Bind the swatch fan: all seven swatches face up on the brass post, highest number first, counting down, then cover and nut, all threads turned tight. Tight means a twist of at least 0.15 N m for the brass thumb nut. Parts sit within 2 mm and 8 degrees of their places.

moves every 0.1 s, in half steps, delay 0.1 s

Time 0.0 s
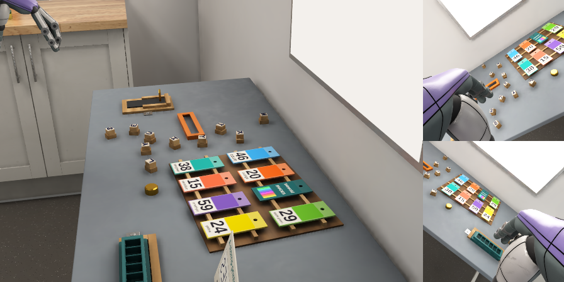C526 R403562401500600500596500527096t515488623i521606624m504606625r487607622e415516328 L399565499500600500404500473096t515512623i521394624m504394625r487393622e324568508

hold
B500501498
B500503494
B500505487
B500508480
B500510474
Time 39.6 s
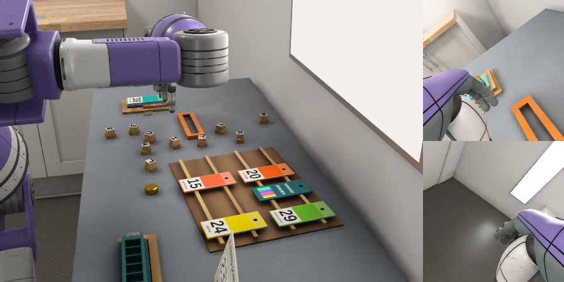C526 R377562364500600500519500402096t515488623i521606624m504606625r487607622e303516358 L469616546500600501520501402063t515492624i524414626m507414625r490460566e491562450

L554502412498498499500e501530400
L554502412498498499500
L554502410498496499500
L556500410
L555502414500498500500
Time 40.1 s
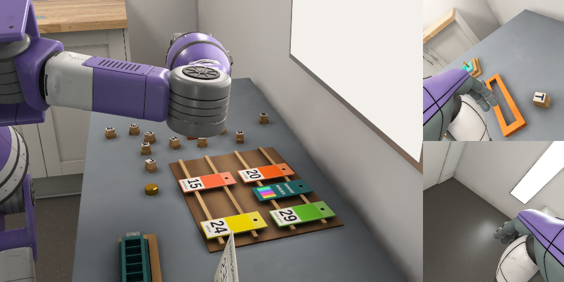C526 R377562364500600500519500402096t515488623i521606624m504606625r487607622e303516358 L484616521500600501523501403063t515492624i524414626m507414625r490460566e489569422

L555502412
L554502410498498499500
L554502412498496499500
L556502410
L555502412
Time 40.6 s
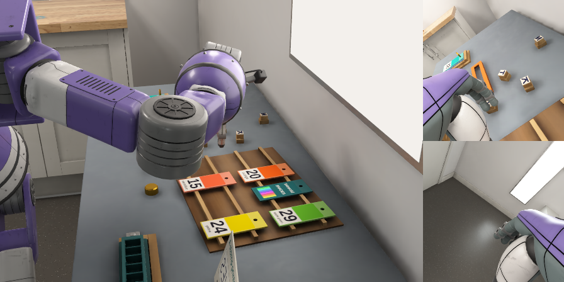C526 R377562364500600500519500402096t515488623i521606624m504606625r487607622e303516358 L499616497500600501525501403063t515492624i524414626m507414625r490460566e479573402

L556502410498498499500
L554502410
L553500414499496502500
L555500412
L555502412498498499500
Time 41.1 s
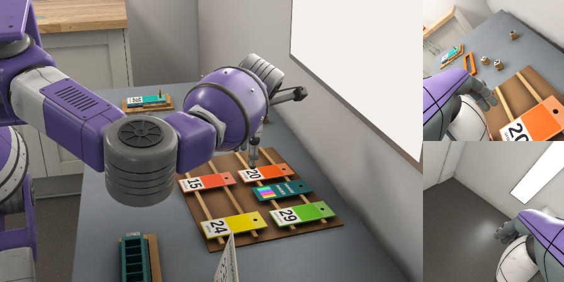C526 R377562364500600500519500402096t515488623i521606624m504606625r487607622e303516358 L514616472499600501528501404063t515492624i524414626m507414625r490460566e471575391

L554502410498498499500e485492481
L554502410498498499500e491488487
L553502414e496490493
L549506421e501494498
L544512430e503496503
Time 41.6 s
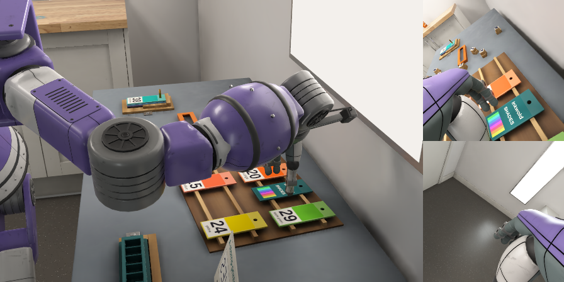C526 R377562364500600500519500402096t515488623i521606624m504606625r487607622e303516358 L528617448500600500529500404063t515492624i524414626m507414625r490460566e469574388

L533522447
L519526470
L508520486
hold
hold
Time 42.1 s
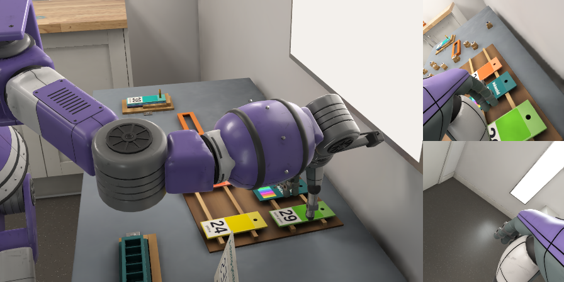C526 R377562364500600500519500402096t515488623i521606624m504606625r487607622e303516358 L533622440500600500529500404063t515492624i524414626m507414625r490460566e470575389

hold
L505512497t500499500i500499500
L507524496t500495500i500501500m500502500
L504526499t500498500
L502520501t500498500i500500499
L500512500t500494500i500503500m500503500r500500499
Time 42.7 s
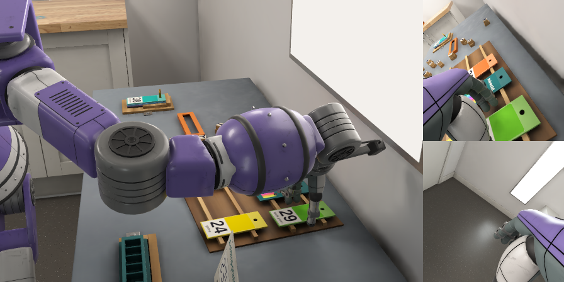C526 R377562364500600500519500402096t515488623i521606624m504606625r487607622e303516358 L534626440500600500529500404059t515490624i524415626m507416625r490460566e470577391

Lt499500500i500499500m499500500r500500501
Lt500496500i500503500m500503500r500499500
Lt499502500i500501500m500501500r500500501
Lt500499500i500502500m500503500
Lt500496500i500505500m500505500
hold
